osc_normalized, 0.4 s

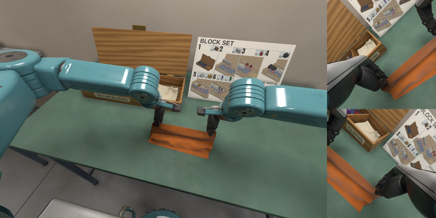R 436 -100 86, -26 0 -97, 97 0 -26, 0, tips 15 40 125, 21 51 126, 6 51 126. L 436 99 84, -26 0 -96, -96 0 26, 0, tips 14 -38 124, 22 -49 125, 2 -47 124. Base. Head 12 48. Camera 149 16 492, 66 14 -74, 21 -98 0

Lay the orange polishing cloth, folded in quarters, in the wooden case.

[0.128, 0.001, -0.135, 0.005, -0.030, 0.000, 1.00, 0.000, 0.000, 0.000, 0.000, 0.000, 0.000, 0.000, 0.000, 0.000, 0.127, 0.002, -0.137, -0.009, -0.016, 0.000, 1.00, 0.000, 0.000, 0.000, 0.000, 0.000, 0.000, 0.000, 0.000, 0.000, 0.000, 0.000, 0.000, 0.000, 0.000]
